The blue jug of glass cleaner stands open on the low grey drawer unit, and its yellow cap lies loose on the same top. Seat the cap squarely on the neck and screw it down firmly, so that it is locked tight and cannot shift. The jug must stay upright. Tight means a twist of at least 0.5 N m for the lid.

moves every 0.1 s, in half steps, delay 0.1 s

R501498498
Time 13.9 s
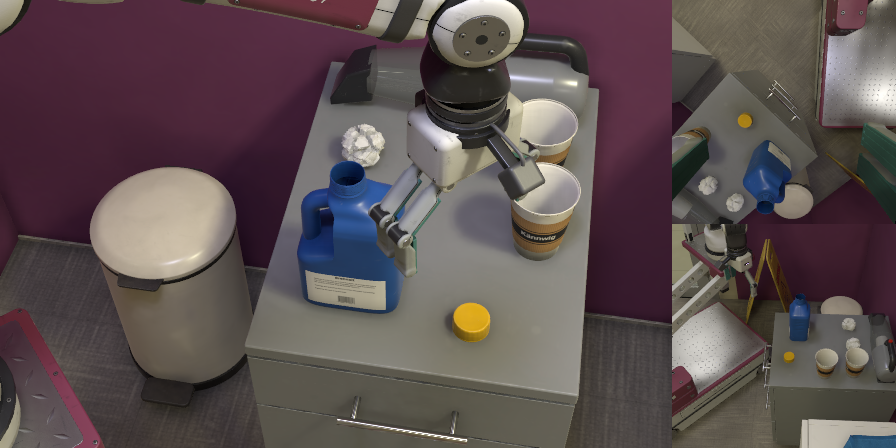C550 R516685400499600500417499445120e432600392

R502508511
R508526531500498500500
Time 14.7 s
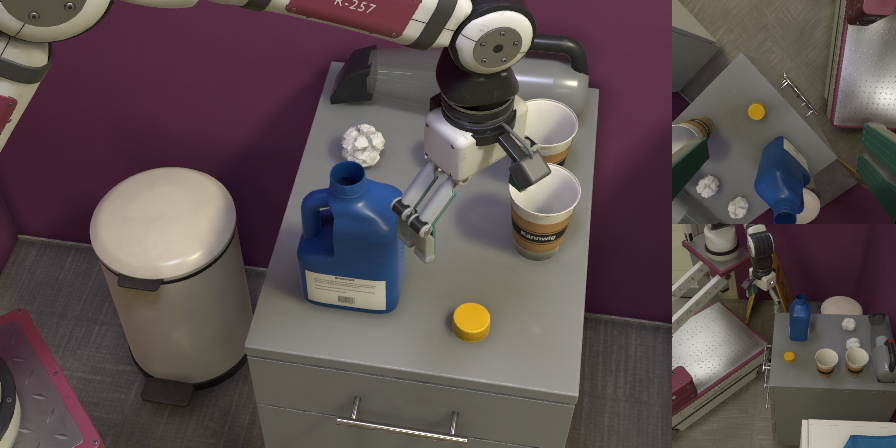C550 R521705420499600499420499440120e442608400

R514584556503494499500
R514584550501494498460
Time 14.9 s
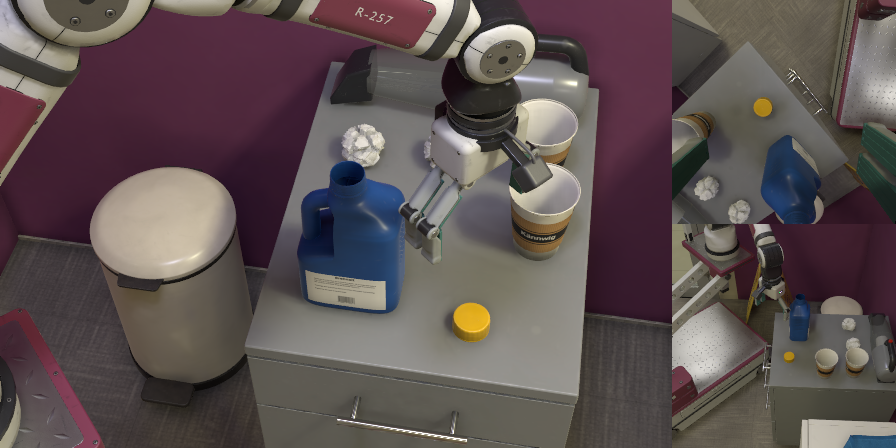C550 R523714427499600500421499438120e447612404

R511588545501494498460
R509592539501494498460
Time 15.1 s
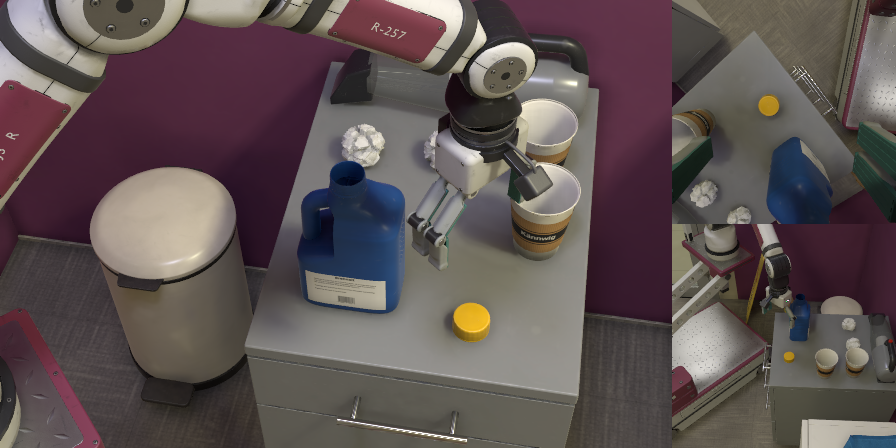C550 R524724432499600500423499436107e451617408

R507594532501494498475
R508596526501494498500
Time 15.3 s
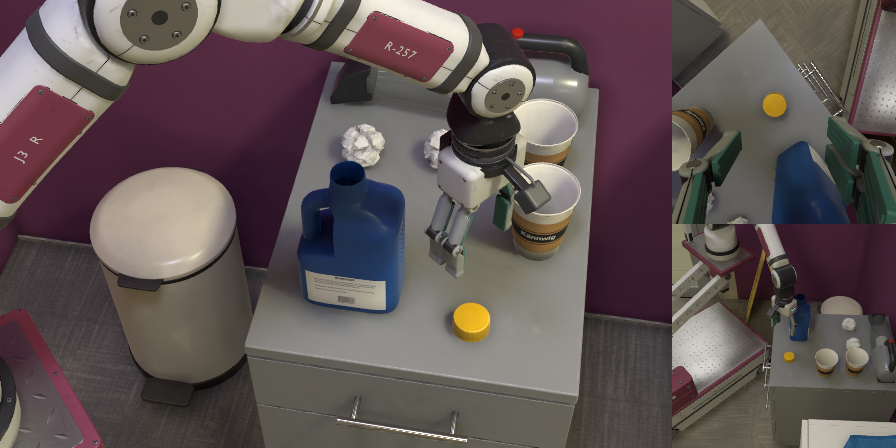C550 R525735437500600500424499435072e455623411

R507590517500494500500
R503582510
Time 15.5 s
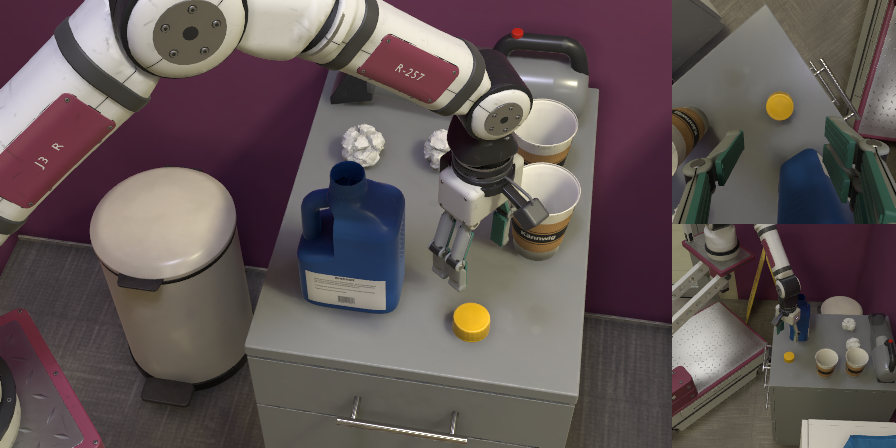C550 R526746439500600499426499433071e459630414

R501564504503496499500
R501546503
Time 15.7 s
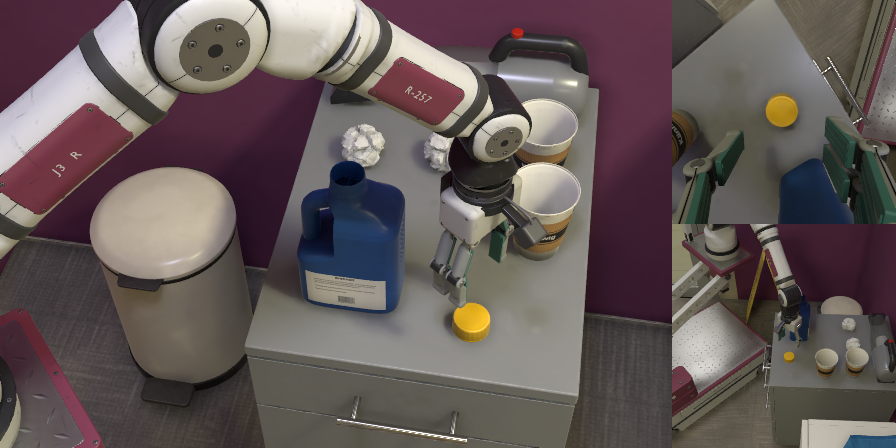C550 R526755440499600499427499432071e463636416

R500526500
hold
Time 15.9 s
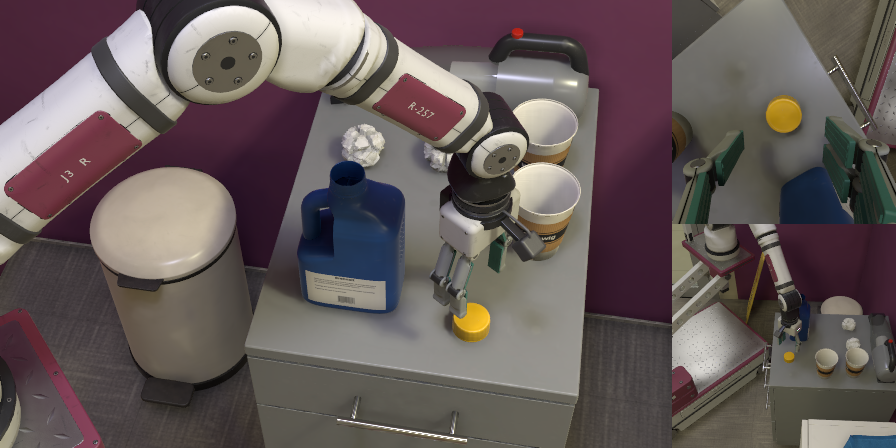C550 R526760441500600500427500431071e465639417

hold
hold
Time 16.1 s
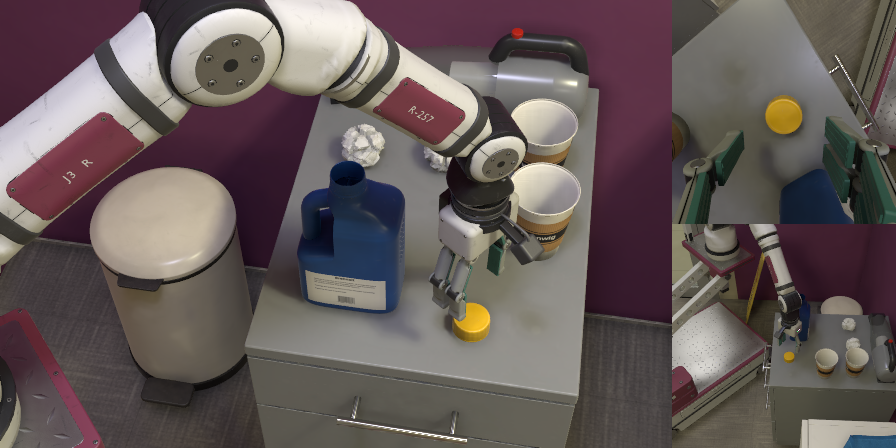C550 R526760441500600500427500431071e465640417

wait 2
R499494496
R499492496
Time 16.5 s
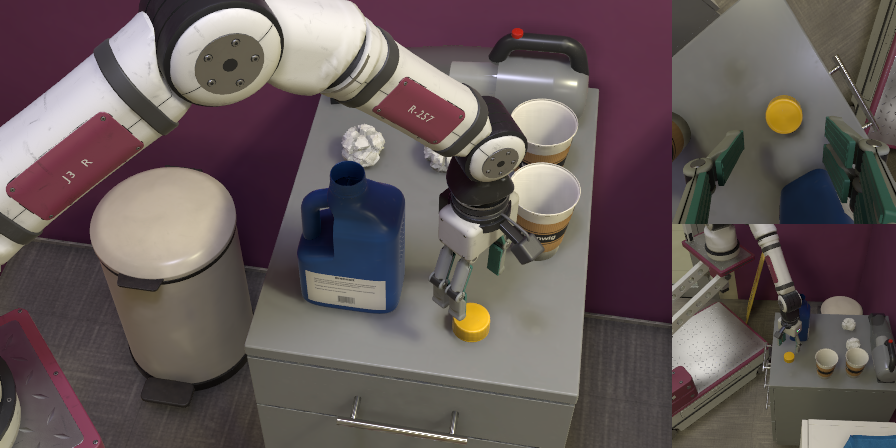C550 R526760441500600500427500431071e465640417

hold
hold
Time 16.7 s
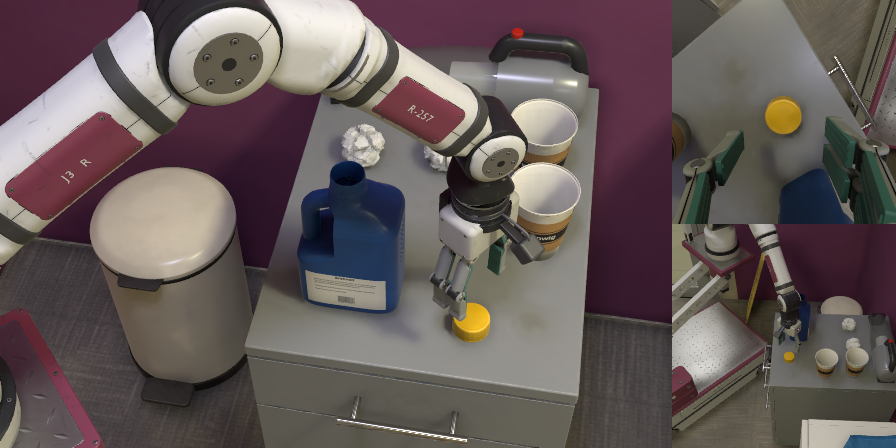C550 R526760440500600500427500431071e465639416

hold
R501532498
R503566499
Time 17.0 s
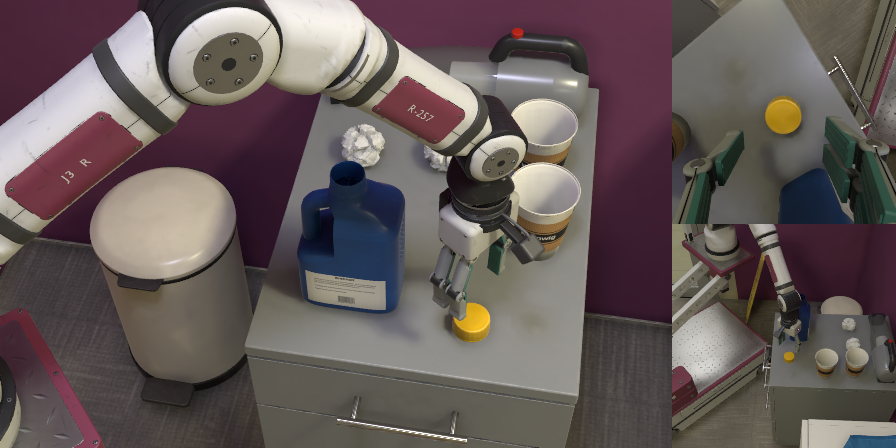C550 R526760440500600500427500431071e465639416

R501578498498498499500
R501566498
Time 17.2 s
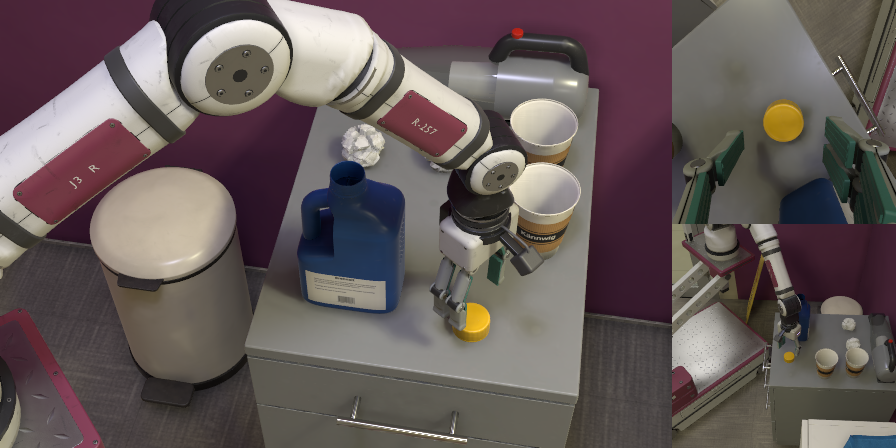C550 R527767440500600500427500431071e468644417

R498544499
R499522497500500500460
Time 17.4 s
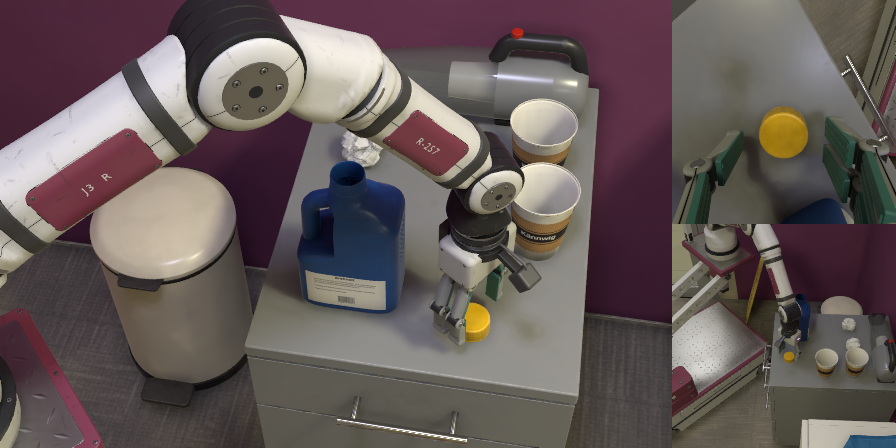C550 R527775440500600499428499431071e470650419

R501508498500500500460
R501502498500500500460
